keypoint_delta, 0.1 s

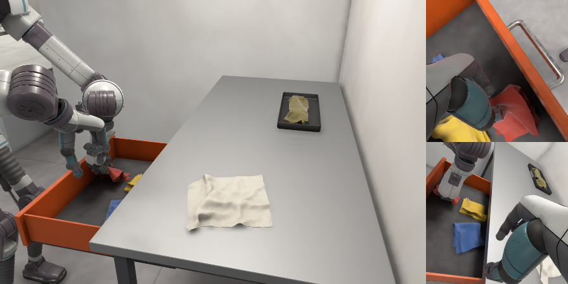R -308 431 755, 0 100 1, 50 0 87, 31, tips 21 23 153, 22 93 154, 9 55 92. L -378 629 1076, 10 85 52, 21 -53 82, 0, tips 24 -49 151, 25 -70 153, 9 -56 78. Base. Camera 1435, 0 44 90, 100 0 0

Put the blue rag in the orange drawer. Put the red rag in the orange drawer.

R500500500498500496502500504t500500500i499500500m500500500 L495508488503500501503500501t500483494i503516494m500501501 B500500500
